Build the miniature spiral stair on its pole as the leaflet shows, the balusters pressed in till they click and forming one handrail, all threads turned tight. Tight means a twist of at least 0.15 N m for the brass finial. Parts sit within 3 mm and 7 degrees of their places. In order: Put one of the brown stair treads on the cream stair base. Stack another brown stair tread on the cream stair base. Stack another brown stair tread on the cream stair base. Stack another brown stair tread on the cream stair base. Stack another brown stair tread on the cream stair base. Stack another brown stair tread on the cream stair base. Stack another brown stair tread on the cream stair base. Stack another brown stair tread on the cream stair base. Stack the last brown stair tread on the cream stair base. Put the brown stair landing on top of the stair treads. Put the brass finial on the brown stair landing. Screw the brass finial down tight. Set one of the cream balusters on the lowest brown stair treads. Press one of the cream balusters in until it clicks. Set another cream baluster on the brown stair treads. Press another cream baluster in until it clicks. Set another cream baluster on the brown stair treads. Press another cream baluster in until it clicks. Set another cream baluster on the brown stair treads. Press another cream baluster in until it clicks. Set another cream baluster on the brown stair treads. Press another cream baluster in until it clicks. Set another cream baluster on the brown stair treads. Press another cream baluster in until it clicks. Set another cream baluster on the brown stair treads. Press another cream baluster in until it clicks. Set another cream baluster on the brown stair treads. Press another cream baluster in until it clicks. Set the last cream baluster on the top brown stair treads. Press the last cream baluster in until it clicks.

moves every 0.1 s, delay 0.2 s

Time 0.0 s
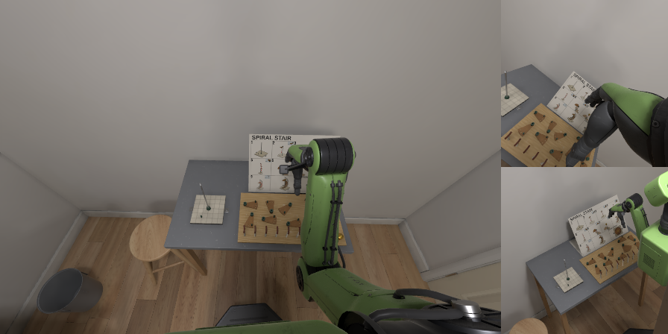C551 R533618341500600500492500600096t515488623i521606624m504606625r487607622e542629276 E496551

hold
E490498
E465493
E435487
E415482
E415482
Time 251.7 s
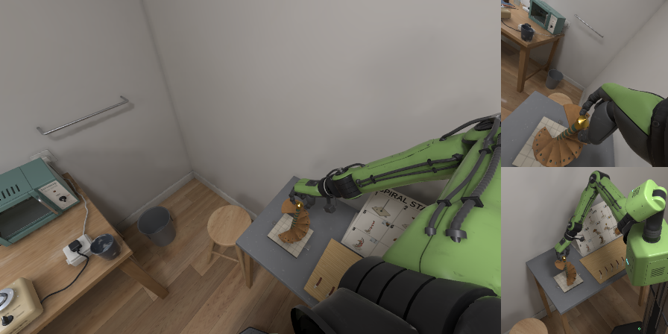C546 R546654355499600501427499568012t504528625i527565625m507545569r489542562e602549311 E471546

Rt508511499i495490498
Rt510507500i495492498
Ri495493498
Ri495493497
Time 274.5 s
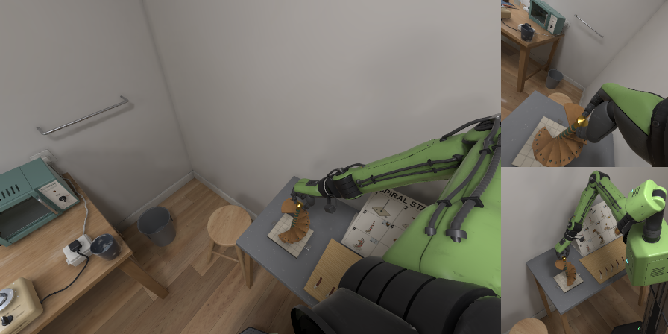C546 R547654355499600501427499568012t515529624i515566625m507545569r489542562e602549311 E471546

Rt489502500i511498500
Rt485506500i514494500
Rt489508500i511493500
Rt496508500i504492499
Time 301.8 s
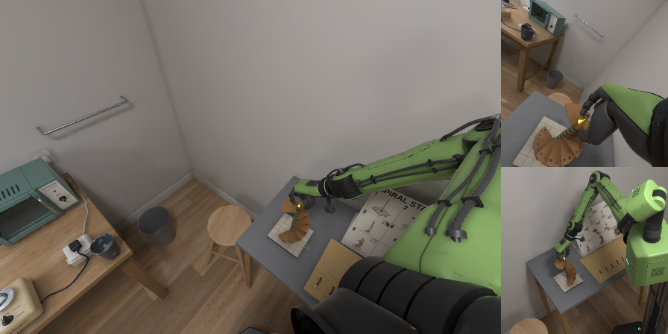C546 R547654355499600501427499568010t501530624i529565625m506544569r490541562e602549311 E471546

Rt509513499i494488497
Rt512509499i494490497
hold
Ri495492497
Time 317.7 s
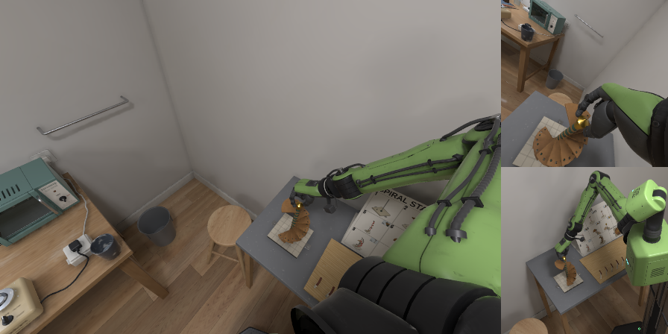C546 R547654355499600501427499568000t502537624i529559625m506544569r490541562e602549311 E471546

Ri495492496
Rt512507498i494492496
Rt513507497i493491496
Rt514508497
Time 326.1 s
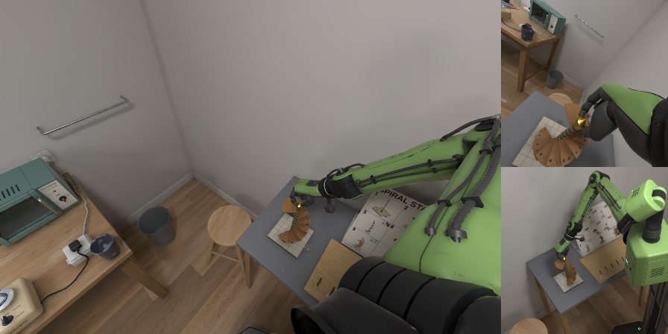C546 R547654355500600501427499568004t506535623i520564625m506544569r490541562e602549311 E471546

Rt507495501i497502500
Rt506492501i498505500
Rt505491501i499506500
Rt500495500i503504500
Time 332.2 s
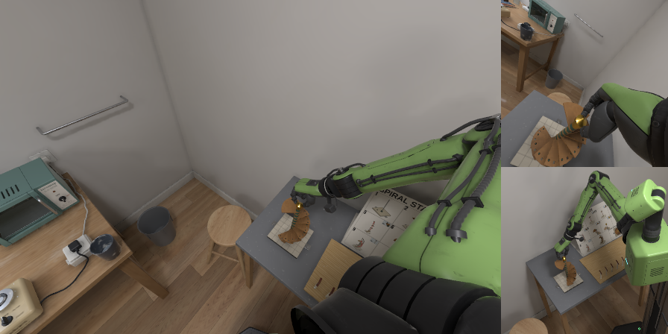C546 R547654355500600502427499568005t509534623i516564625m506544569r490541562e602549311 E471546

Rt501495500i502504500
Rt493499500i507501500
Rt487503500i512497500
Rt485507500i513494500
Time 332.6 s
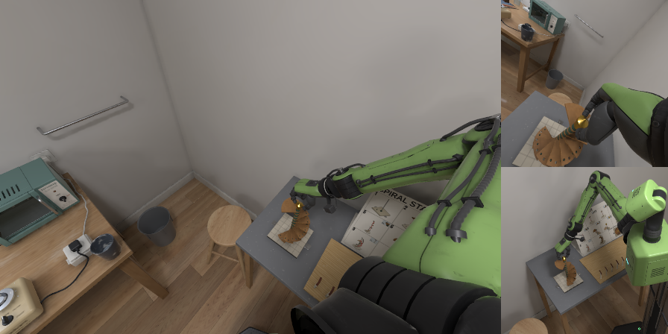C546 R547654355500600501427499568015t514526624i517569625m506544569r490541562e602549312 E471546

Rt491508500i509493500
Rt499510500i501491499
Rt507512499i495488498
Rt510513498i493487496
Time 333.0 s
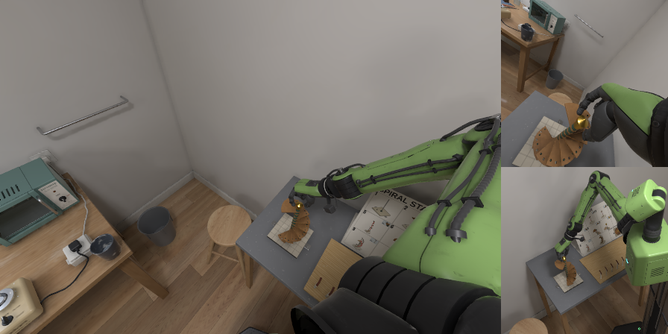C546 R547654355499600501427499568004t499534624i531562625m506544569r490541562e602549311 E471546

Rt511507499i495491497
Ri495492497
Rt511506499i495492497
Rt512507498i494492496
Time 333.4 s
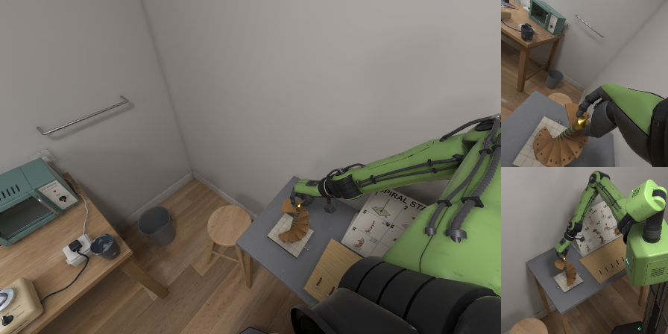C546 R547654355499600501427499568000t503537624i528560625m506544569r490541562e602549311 E471546

Rt513507497i493492496
Rt514508497i493491496
Rt514508497i494490496
Rt513509497i496489496
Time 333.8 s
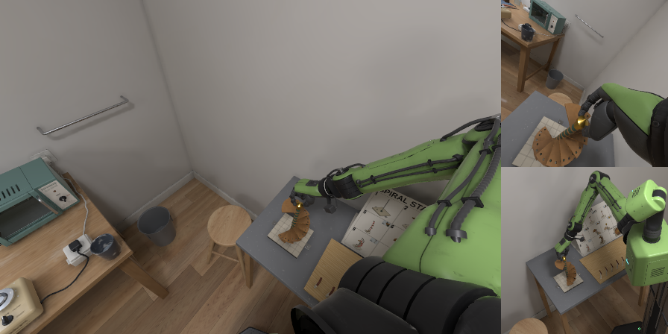C546 R547654355500600501427499568004t505535623i521564625m506544569r490541562e602549311 E471546

hold
Rt507495501i498503500
Rt506491501i499506500
Rt505491501
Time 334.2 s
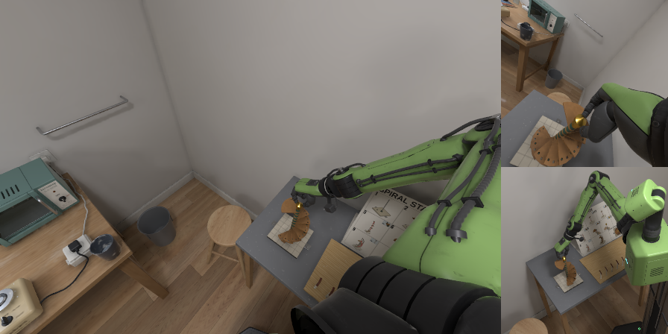C546 R547654355500600501427499568007t511532623i516565625m506544569r490541562e602549311 E471546

Rt497496500i504503500
Rt489501500i510499500
Rt485506500i514495500
Rt488507500i512493500
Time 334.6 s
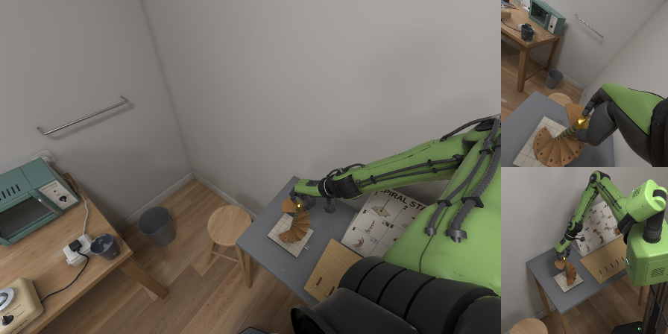C546 R547654355500600501427499568015t510526624i520569625m506544569r490541562e602549312 E471546

Rt496509500i505492500
Rt504511500i497489499
Rt510513499i493487497
Rt511508499i494490497
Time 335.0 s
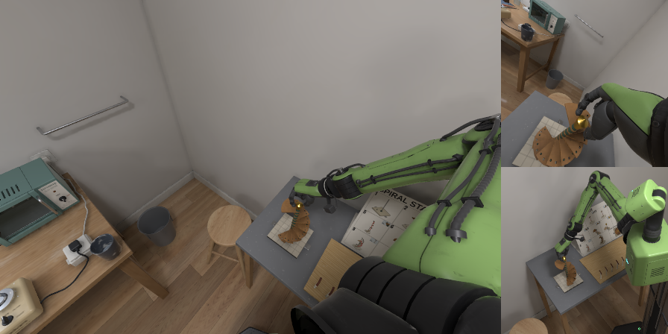C546 R547654355499600501427499568000t501537624i529560625m506544569r490541562e602549311 E471546

Ri495492497
Rt511506499i495492497
Rt511507498i494492496
Rt512507498i493492496
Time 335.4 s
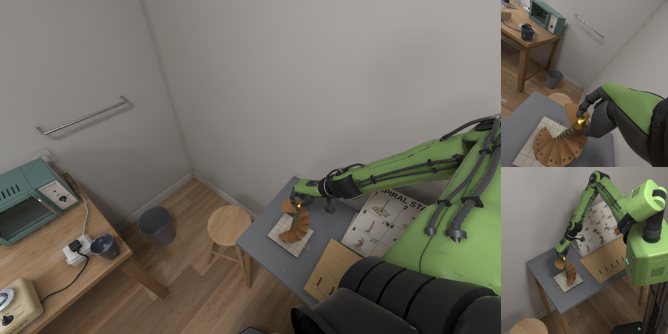C546 R546654355499600501427499568000t502536624i527560625m506544569r490541562e602549311 E471546

Rt513508497i493491496
Rt514508497i494490496
Rt514509497i495489496
Rt513509497
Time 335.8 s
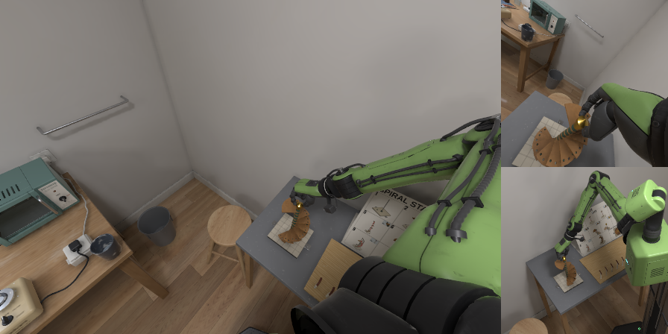C546 R547654355500600501427499568004t506535623i520564625m506544569r490541562e602549311 E471546

Rt507496501i497502500
Rt506492501i499505500
Rt505491501i499506500
Rt500495500i503504500
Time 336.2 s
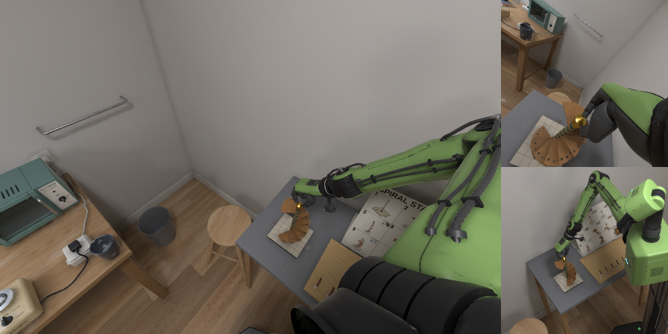C546 R547654355499600501427499568011t513529624i515567625m506544569r490541562e602549311 E471546

Rt492499500i508500500
Rt487504500i513496500
Rt486507500i513493500
Rt492509500i507493500
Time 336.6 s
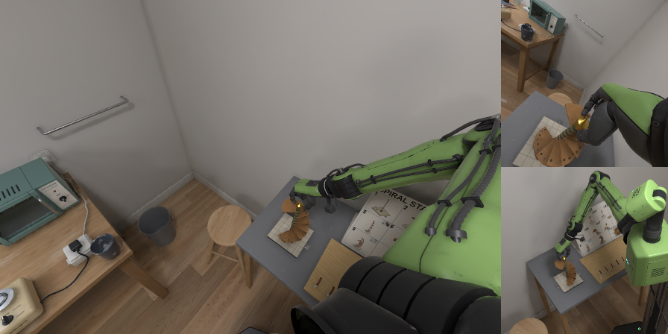C546 R547654355499600501427499568014t507527624i523568625m506544569r490541562e602549311 E471546

Rt501510500i500491499
Rt508513499i494488497
Rt510512498i494488496
Rt510507499i495491497
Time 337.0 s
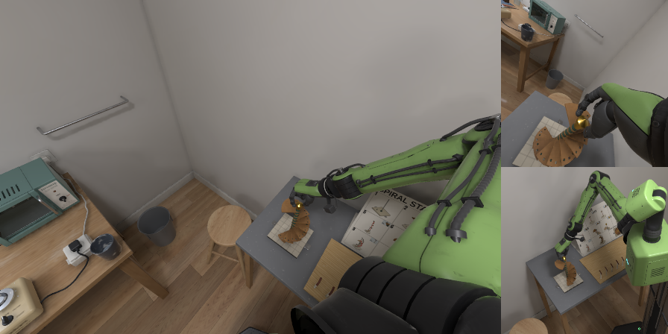C546 R547654355500600501427499568000t502537624i528560625m506544569r490541562e602549311 E471546

Rt510506499i495492497
Rt511506499i494492497
Rt512507498i494492497
Rt513507497i493491496
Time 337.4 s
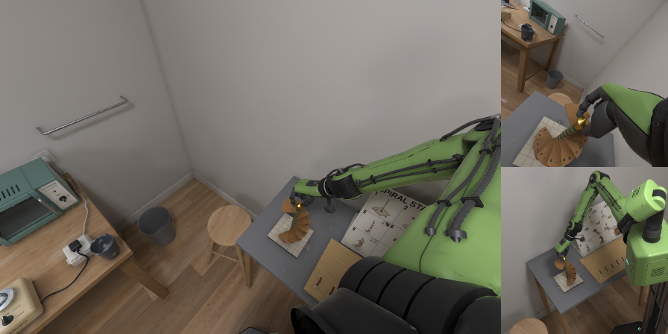C546 R547654355499600501427499568001t502536624i526561625m506544569r490541562e602549311 E471546

Rt515508497i494491496
Ri495490496
Rt513509497i496489496
Ri498489497
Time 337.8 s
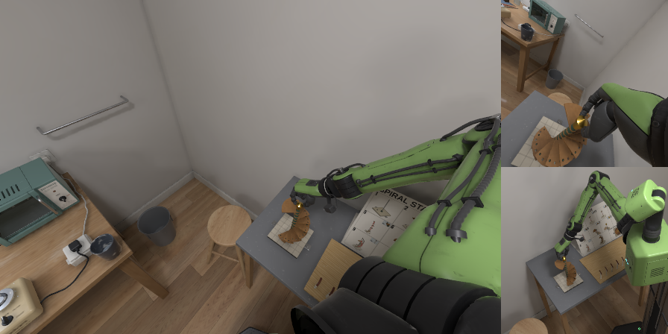C546 R547654355500600501427499568004t508534623i518564625m506544569r490541562e602549311 E471546

Rt507494501i498503500
Rt505491501i499507500
Rt504491501i501506500
Rt496497500i506503500
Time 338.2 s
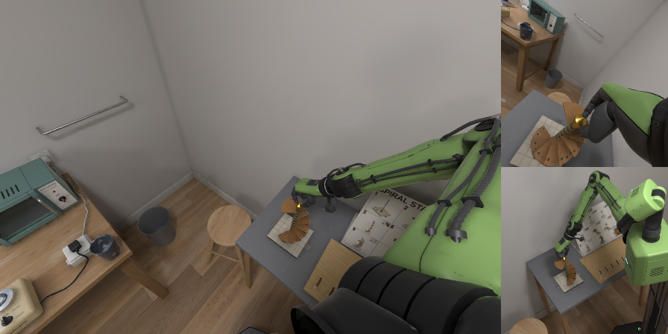C546 R547654355500600501427499568010t513530624i515567625m506544569r490541562e602549311 E471546

Rt489502500i512498500
Rt485506500i513494500
Rt489508500i510492500
Rt497509500i503491500
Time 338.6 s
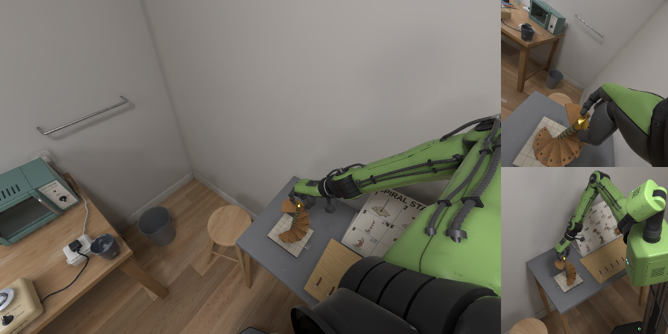C546 R547654355499600501427499568012t504528624i526567625m506544569r490541562e602549311 E471546

Rt506512499i496489498
Rt510513499i493487497
Rt511507499i494491497
hold
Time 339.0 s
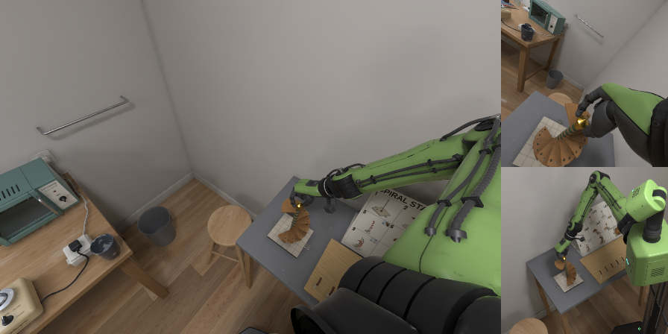C546 R547654355500600501427499568000t502537624i529560625m506544569r490541562e602549311 E471546

Rt511507499i495492497
Rt511507498i494492496
Rt512507498i493492496
Rt514507497i493491496
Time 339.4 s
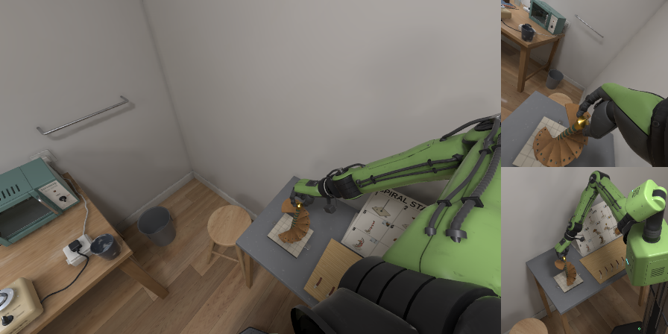C546 R547654355499600501427499568001t502536624i526561625m506544569r490541562e602549311 E471546

Rt514508497i494490496
Rt514509497i495489496
hold
Rt507495501i498502500
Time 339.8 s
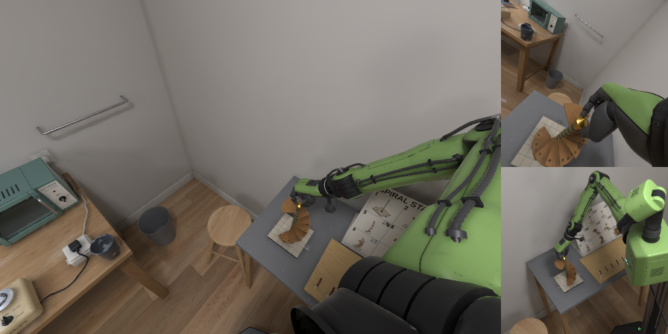C546 R547654355500600501427499568004t509535623i516563625m506544569r490541562e602549311 E471546

Rt506492501i499506500
Rt505491501i500506500
Rt499495500i504504500
Rt491500500i510500500
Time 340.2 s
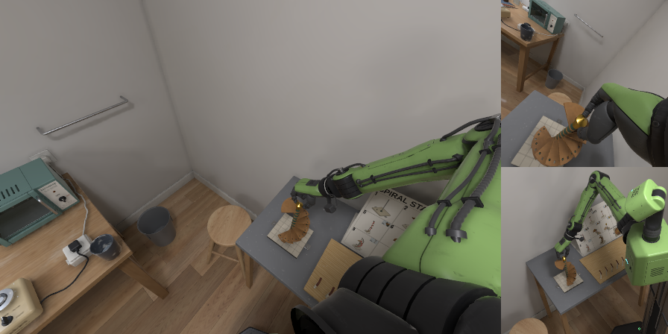C546 R547654355499600501427499568013t515528624i515568625m506544569r490541562e602549311 E471546

Rt486505500i514495500
Rt486508500i512493500
Rt494509500i506492500
Rt503510500i498490499
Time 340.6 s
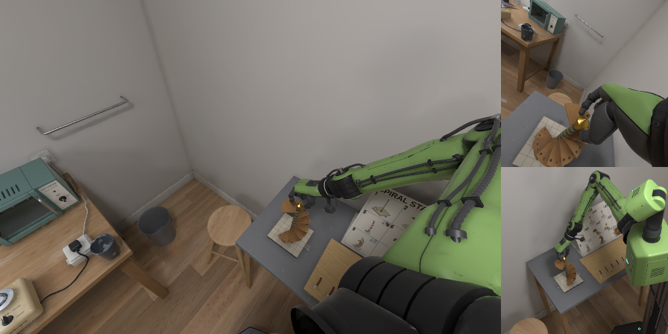C546 R547654355499600501427499568008t500531624i530564625m506544569r490541562e602549311 E471546

Rt509512499i493487497
Rt511508499
Rt510507499i495491497
Rt510507499i495492497
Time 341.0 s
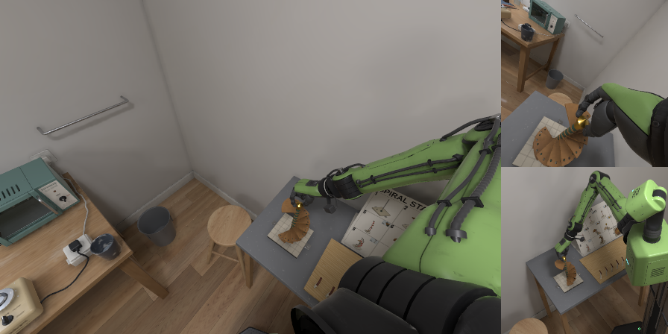C546 R547654355499600501427499568000t502537624i528560625m506544569r490541562e602549311 E471546

Rt511507498i494492496
Rt512507498
Rt514508497i494491496
Rt514508497i494491496
Rt514509497i494490496
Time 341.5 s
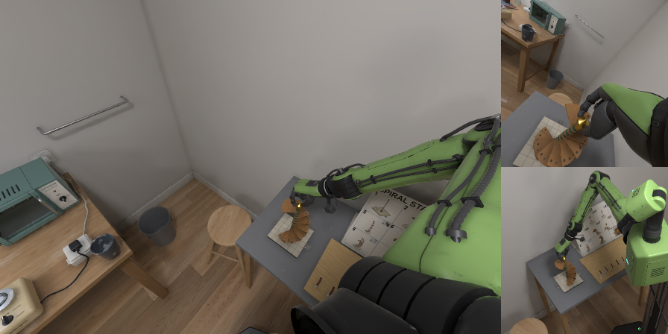C546 R547654355499600501427499568003t503535623i525562625m506544569r490541562e602549311 E471546

Ri495489496
Rt508496501i496501500
Rt506493501i498504500
Rt506491501i500506501
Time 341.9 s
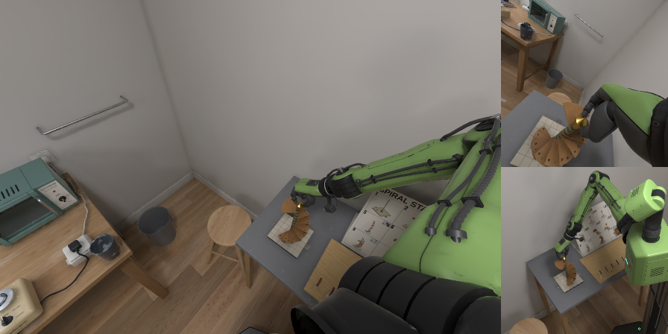C546 R547654355500600501427499568004t509535623i516564624m506544569r490541562e602549311 E471546

Rt501495500i502504500
Rt493499500i507501500
Rt487503500i512497500
Rt485507500i513494500
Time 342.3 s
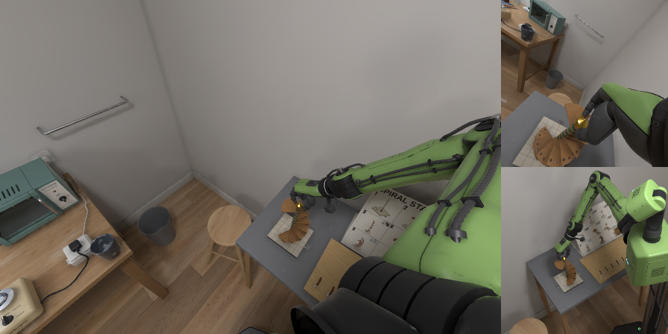C546 R547654355500600501427499568015t514526624i517569625m506544569r490541562e602549312 E471546

Rt491508500i509492500
Rt499510500i501491499
Rt507512499i495488498
Rt510513498i493488496
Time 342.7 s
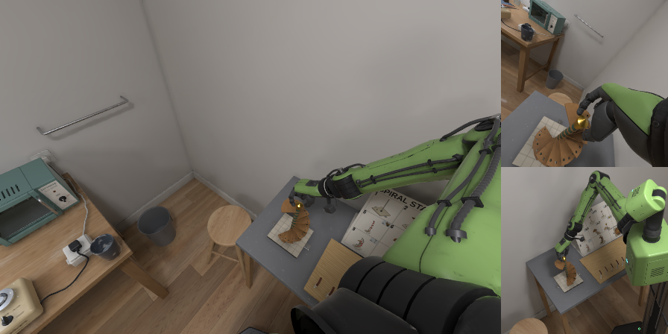C546 R547654355499600501427499568006t499533624i531563625m506544569r490541562e602549311 E471546

Rt511507499i495491497
Ri495492497
Rt511506499i495492497
Rt512507498i494492496
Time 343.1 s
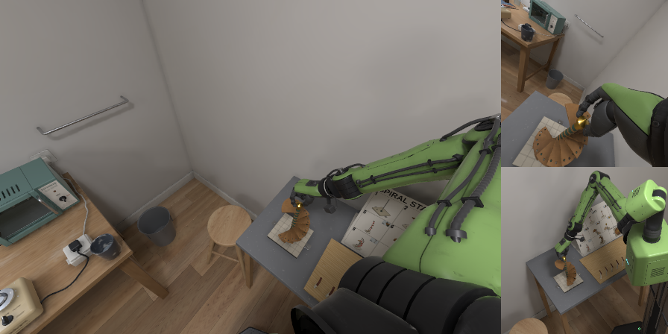C546 R547654355499600501427499568000t502537624i527560625m506544569r490541562e602549311 E471546

Rt513507497i494491496
Rt514508497i494491496
Rt514509497i494490496
Ri495489496
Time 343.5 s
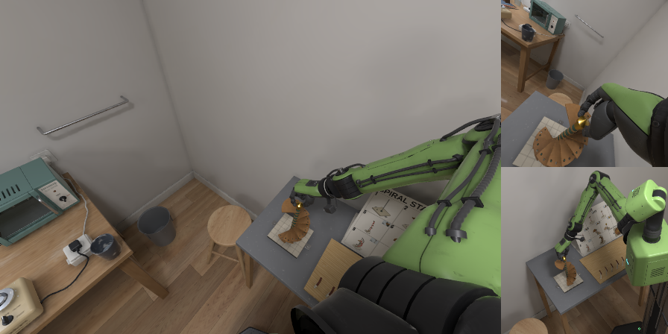C546 R547654355500600501427499568003t504535623i523563625m506544569r490541562e602549311 E471546

Rt512510497
Rt506495501i497502500
Rt506491501i498506500
Ri500506500
